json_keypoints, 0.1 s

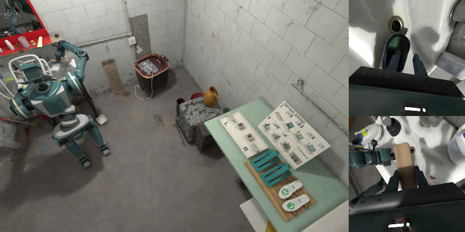R 619 -207 878, 13 58 -81, 72 -61 -32, 39. L 619 -68 702, 48 -38 -79, 57 -55 61, 34. Base. Camera -1416 -145 2292, 44 -34 -83, -61 -79 0
{"right": {"points": [603.1, -276.3, 974.2, 597.5, -188.9, 887.0, 640.6, -225.2, 868.1]}, "left": {"points": [561.7, -22.7, 797.2, 635.0, -82.8, 718.7, 603.9, -53.1, 685.7]}, "base": [0.0, 0.0, 0.000]}

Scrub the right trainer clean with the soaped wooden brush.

{"right": {"points": [603.0, -276.4, 974.7, 601.0, -192.0, 886.0, 636.9, -222.3, 870.2]}, "left": {"points": [561.4, -30.8, 797.2, 635.2, -86.9, 716.2, 604.3, -55.5, 684.5]}, "base": [0.0, -0.1, 0.000]}
